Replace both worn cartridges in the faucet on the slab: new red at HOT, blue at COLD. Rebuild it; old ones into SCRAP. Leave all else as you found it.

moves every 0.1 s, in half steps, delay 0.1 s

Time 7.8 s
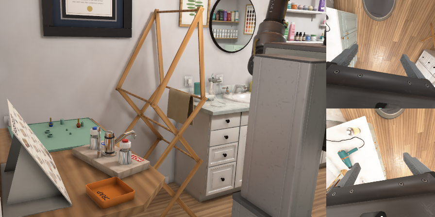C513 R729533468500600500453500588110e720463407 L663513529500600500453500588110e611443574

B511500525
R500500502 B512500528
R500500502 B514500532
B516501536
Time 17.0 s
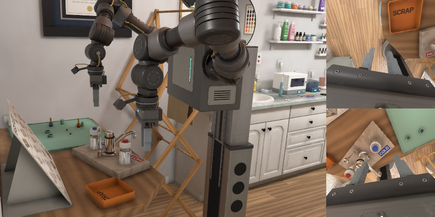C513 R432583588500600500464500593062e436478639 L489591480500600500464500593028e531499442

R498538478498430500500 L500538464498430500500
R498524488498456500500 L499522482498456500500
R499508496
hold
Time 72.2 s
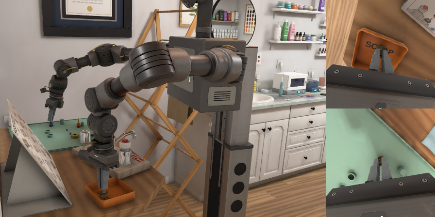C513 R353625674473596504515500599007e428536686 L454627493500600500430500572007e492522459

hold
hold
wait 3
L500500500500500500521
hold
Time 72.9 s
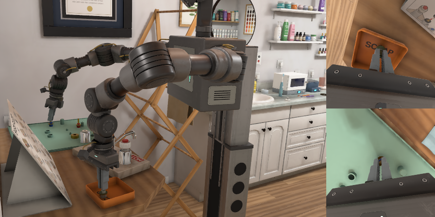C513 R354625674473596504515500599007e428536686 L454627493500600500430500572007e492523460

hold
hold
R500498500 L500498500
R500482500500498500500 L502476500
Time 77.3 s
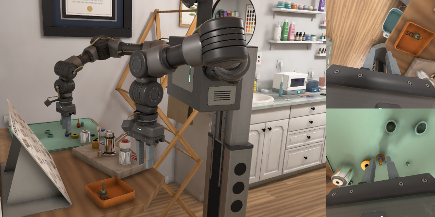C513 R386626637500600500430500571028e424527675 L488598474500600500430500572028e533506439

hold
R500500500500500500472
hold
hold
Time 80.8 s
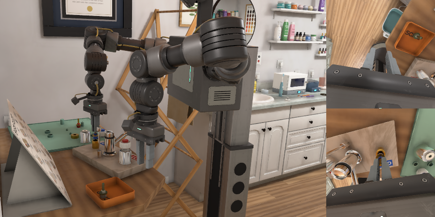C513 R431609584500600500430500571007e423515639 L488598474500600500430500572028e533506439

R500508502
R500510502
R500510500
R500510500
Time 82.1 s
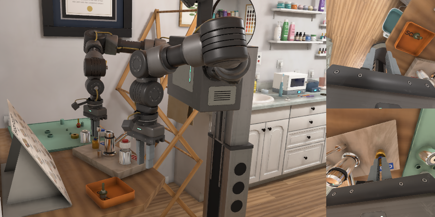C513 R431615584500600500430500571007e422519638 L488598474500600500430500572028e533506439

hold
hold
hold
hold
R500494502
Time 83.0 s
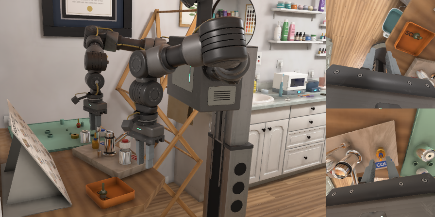C513 R433605584500600500430500571028e423511638 L488598474500600500430500572028e533506439

R566452457
R584476443500500500522e522474425
R588492433e529480408
R582496423500500500518
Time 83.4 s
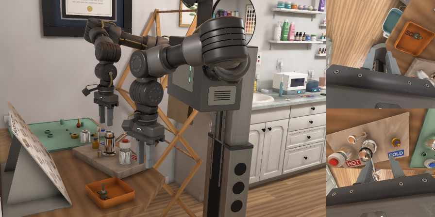C513 R449598572499600500430500572050e428504624 L488598474500600500430500572028e532506439

R573498417
R563500416
R552506422
R541512432
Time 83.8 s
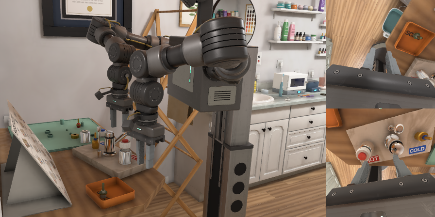C513 R462598555500600500430500572062e436506605 L488598474500600500430500572028e532506439

R529524453
R519530470
R508520487
hold
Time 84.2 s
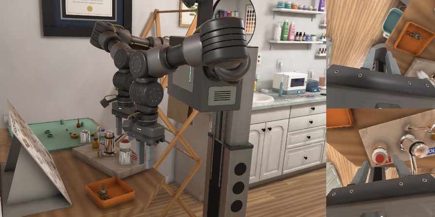C513 R467603548500600500430500572062e440509597 L489598474500600500430500572028e532506439

hold
R500500502
R500504502
R500518502
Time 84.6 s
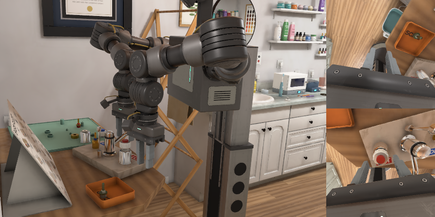C513 R467603548500600500430500572062e440510597 L488598474500600500430500572028e533506439

R500534500
R500540500
R498534500
R500526500
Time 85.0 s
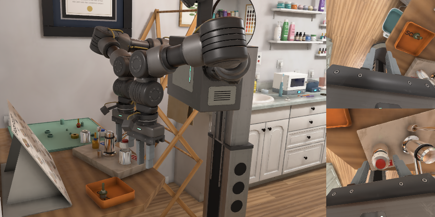C513 R467611548500600500430500572062e440516596 L488598474500600500430500572028e533506439

R500520502
hold
hold
R500500500500500500472
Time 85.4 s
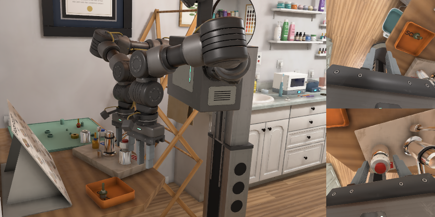C513 R467613548500600500430500572062e439518595 L488598474500600500430500572028e533506439

hold
hold
hold
hold
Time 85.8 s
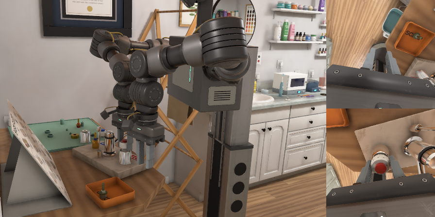C513 R467613548500600500430500572043e439518595 L488598474500600500430500572028e533506439

hold
R500484500500498500500
R500468502500494500500
R497452507500494500500
R492444513500494500500e499448518
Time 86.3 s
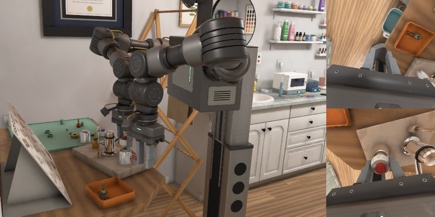C513 R467608548500600500428500569043e439513597 L488598474500600500430500572028e533506439

R479444534500494500500e485450541
R467454558500492500500e470462564
R452470579500492498500e463472581
R442486587502494498500
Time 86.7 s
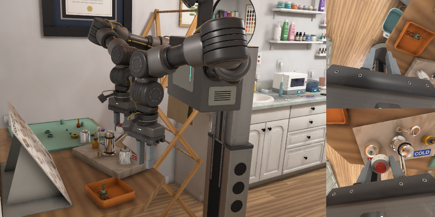C513 R462599557499600499425500566043e436506604 L489598474500600500430500572028e533506439

R431496585502494498500
R421500574500494500500
R413504561500494502500
R405510552500492502500
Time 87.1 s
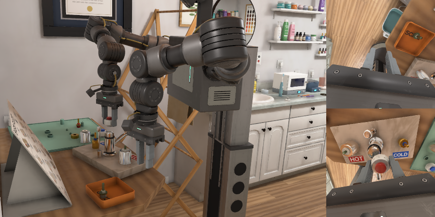C513 R444598575500600500422500562043e427504628 L488598474500600500430500572028e533506439

R404518546500492500500
R404524546500494500500
R404530546500494500500
R406532546500494502500
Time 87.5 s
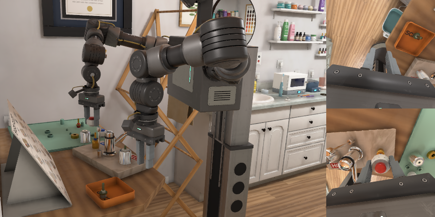C513 R423603585501600500418501558043e424508640 L488598474500600500430500572028e533506439

R406534546500494502500e494516525
R408534544500494502500
R406534544500492502500
R406534544500492502500
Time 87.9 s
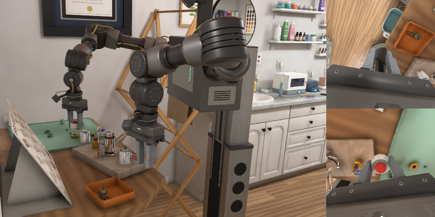C513 R404610594500600500416500554043e422512645 L488598474500600500430500572028e533506439

R408538544500494500500
R416544541500494500500
R436556531500494502500e493558497
R461562519500494502500
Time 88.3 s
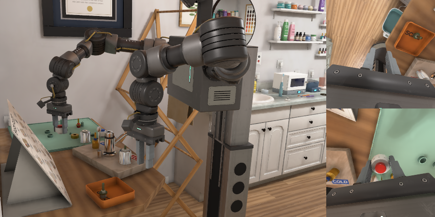C513 R386620602501600500413500549043e421521644 L488598474500600500430500572028e533506439

R483562509500494502500
R496552501498492502500
R502538498498492500500
R502526498500494500500
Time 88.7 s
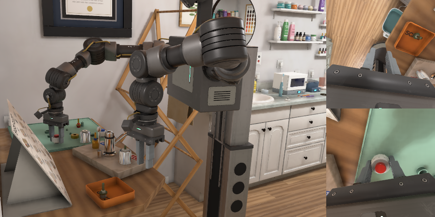C513 R384631604500600500411500545043e421530642 L488598474500600500430500572028e533506439

R502514498
hold
hold
R500502500500500500519
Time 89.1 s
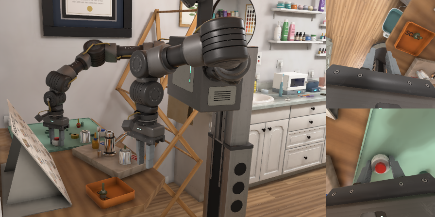C513 R384633603500600500410500544043e421531642 L488598474500600500430500572028e533506439

hold
hold
hold
R500494500
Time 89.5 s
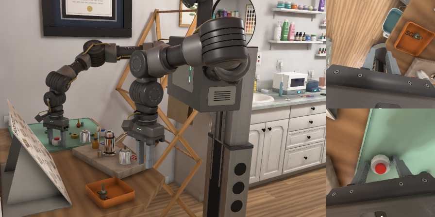C513 R384633603500600500410500544062e421531642 L488598474500600500430500572028e533506439

R500472500500502500500
R504444499500506500500
R517428493500508500500
R536424484500508500500
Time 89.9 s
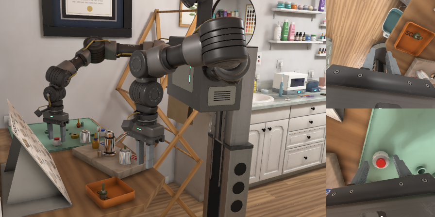C513 R385624603500600500412500547062e421525644 L488598474500600500430500572028e533506439

R560434472500508498500
R581446462500508498500
R592458456500508500500
R596462454500508500500
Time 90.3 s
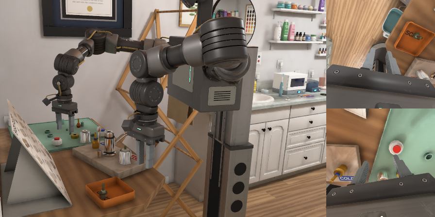C513 R401612596499600500414500552062e422516647 L488598474500600500430500572028e533506439

R596464454502508498500
R598464453502508498503
R596464454500508498500e508470464
R596466454500508498500e513460455
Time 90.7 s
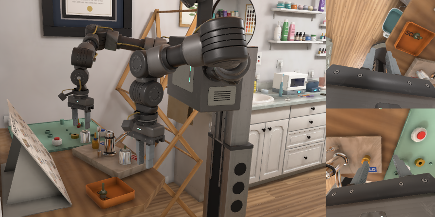C513 R420604586499600500418500557065e423511642 L488598474500600500430500572028e533506439

R600470453500508498500e515466445
R602478453500508498500
R601486451500508498500
R599492447500508500500
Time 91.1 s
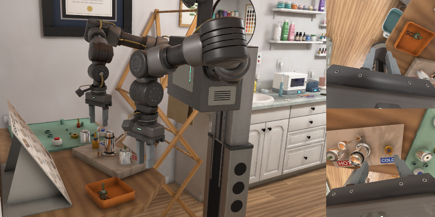C513 R442599576500600500421500562065e426506630 L489598474500600500430500572028e532506439

R589496436500508500500
R581500426500506498500
R571504415500506498500
R559508415500508500500
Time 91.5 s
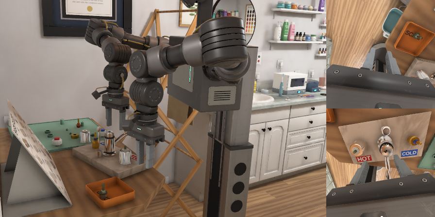C513 R457599563500600500424500565065e430506616 L488598474500600500430500572028e532506439

R547522427500508500500
R535534443500508500500
R521544466500508500500e518532461
R508546487498508500500e507530481
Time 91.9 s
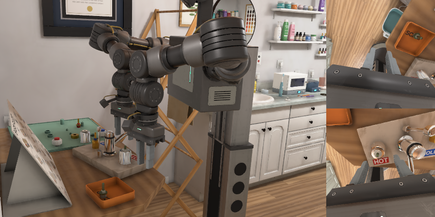C513 R466604549500600501428500570065e438511599 L489598474500600500430500572028e532506439

R502530498
R500510500
R498500500500500500500
hold
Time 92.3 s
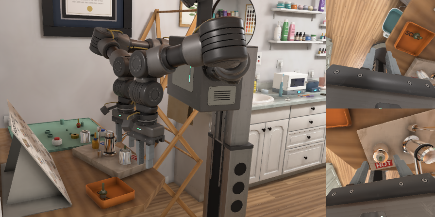C513 R467609548500600500430500572065e439515596 L488598474500600500430500572028e532506439

hold
R500520500
R500540502
R500548502
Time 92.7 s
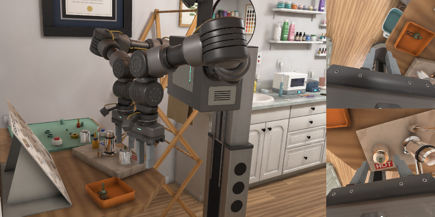C513 R467612548500600500430500572065e439516596 L489598474500600500430500572028e533506439

R500544500
R502534500
R500524502
R500512500
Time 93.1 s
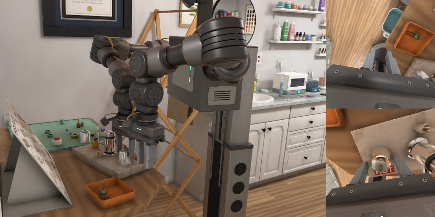C513 R467621548500600500430500572065e439524595 L488598474500600500430500572028e533506439

R500504500
hold
R500500502500500500472
hold
hold
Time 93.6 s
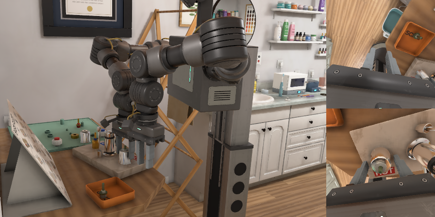C513 R467621548500600500430500572062e439525595 L488598474500600500430500572028e533506439

hold
hold
hold
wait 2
R500490500
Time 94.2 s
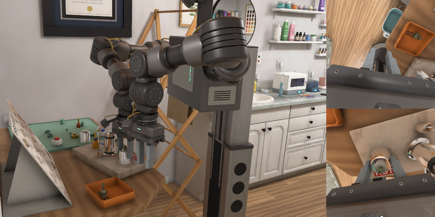C513 R467621548500600500430500572047e439525595 L488598474500600500430500572028e533506439

R500478500
R500462500
R500450500
R500434500
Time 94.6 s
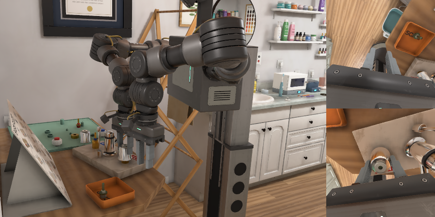C513 R467614548500600500430500572047e439520596 L488598474500600500430500572028e532506439

R498422502
R490412516e500418526
R481414534e497406543
R466434561e481428568
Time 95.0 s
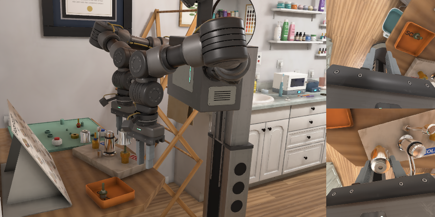C513 R465599550500600500430500572047e439509599 L488598474500600500430500572028e533506439

R451460581e464460589
R440482591e458482598
R434494592e462492598
R427502583e467498595
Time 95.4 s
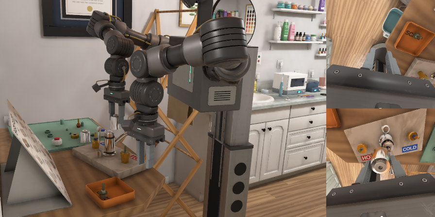C513 R453592569500600500430500571047e431498621 L488598474500600500430500572028e533506439

R421504572e474502589
R416510567e478508585
R414520565e481516578
R414528565e484522572
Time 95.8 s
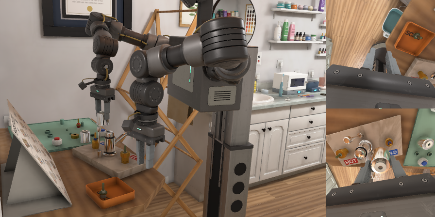C513 R436594583500600500430500571047e426500639 L489598474500600500430500572028e533506439

R416532565e487524567
R417534563e490524561
R417536563
R417536563
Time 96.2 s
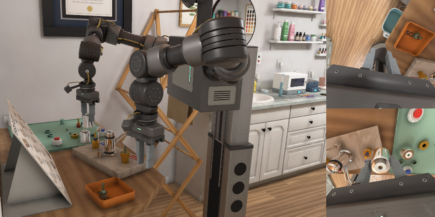C513 R418602597500600500430500571047e424506652 L488598474500600500430500572028e533506439

R417536563
R419540562
R424544557
R449556537
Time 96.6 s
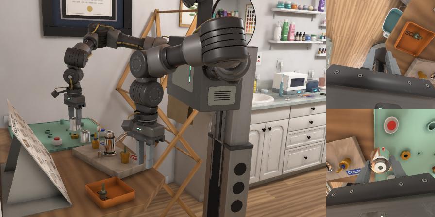C513 R401610610501600500430500571047e423512659 L488598474500600500430500572028e533506439

R478568516
R496568503
R500556498
R502538498
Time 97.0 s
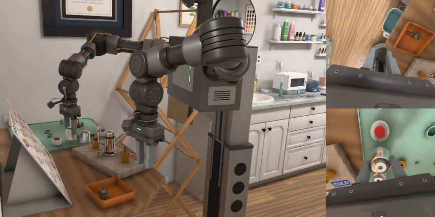C513 R398624612500600500430500572047e421522658 L488598474500600500430500572028e533506439

R502526500
R502512500
R502504500
hold
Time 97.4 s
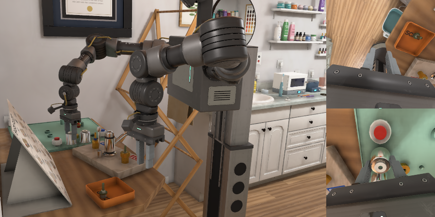C513 R398627612500600500430500572047e421524658 L488598474500600500430500572028e533506439

hold
R500502500500500498519
hold
R500502500500500500500
R500500500
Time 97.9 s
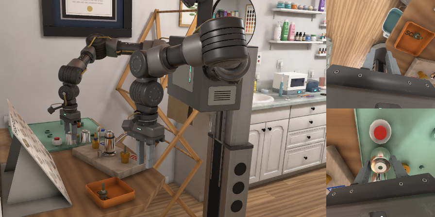C513 R398628612501600500430500571065e421525658 L488598474500600500430500572028e533506439

hold
hold
R500484500500508500500
R500456500500524500500
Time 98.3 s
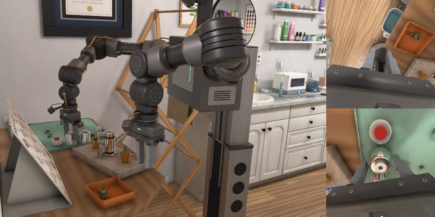C513 R398627612500600500430500572066e421524658 L488598474500600500430500572028e533506439

R511436492500534500500
R529428479500538500500
R552434461500538500500
R570448446500538500500
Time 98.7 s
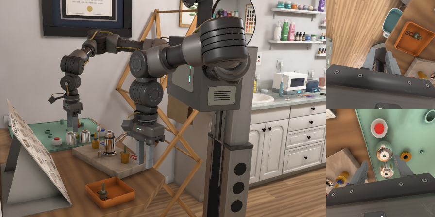C513 R403613608500600500453500588066e422517659 L488598474500600500430500572028e533506439

R583460437500536500500
R586466435502536498500e500480453
R588466434500538498496e506466436
R588468434500538500500e509460432
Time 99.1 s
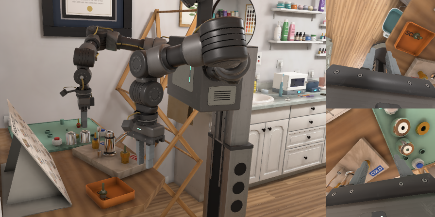C513 R421605594500600500478500598063e422512650 L488598474500600500430500572028e532506439

R588470434500538500497e510468429
R588472434500538498500
R590480432500538498497
R590488432500538498500e524474411
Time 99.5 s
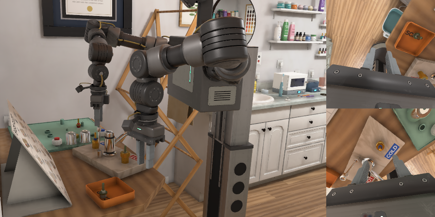C513 R440599580500600500506500600057e425507635 L489598474500600500430500572028e533506439

R587494427500538498500e530478402
R578496422500538500500e534492401
R573500413500538500500e536506401
R562504411500538498500e541512404
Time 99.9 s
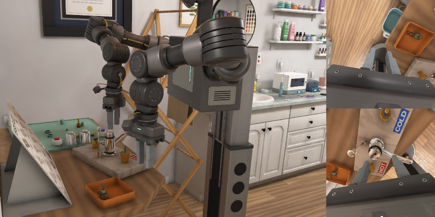C513 R457598564499600500533500594057e432504614 L489598474500600500430500572028e533506439

R553514416500538498497
R543530430500538500500
R529540453498538500500
R514546475498536500500
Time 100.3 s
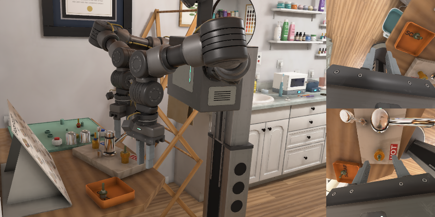C513 R466604549500600500558499582054e439511598 L489598474500600500430500572028e533506439

R505538491498528500500
R500520500500514500500
R500504502500504500500
hold
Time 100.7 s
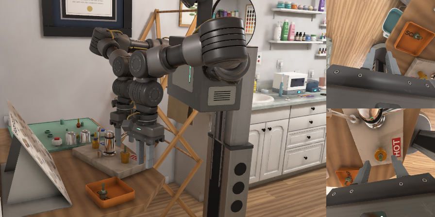C513 R467609548501600500568499573054e439516596 L488598474500600500430500572028e533506439

hold
hold
R498520500
R498538500
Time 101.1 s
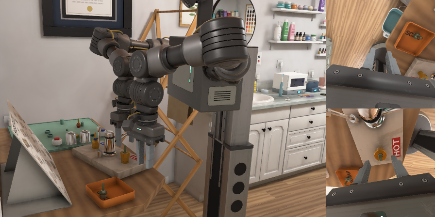C513 R467609548500600500568500573054e439516596 L488598474500600500430500572028e533506439

R500546500
R500542500
R500534502
R500522500
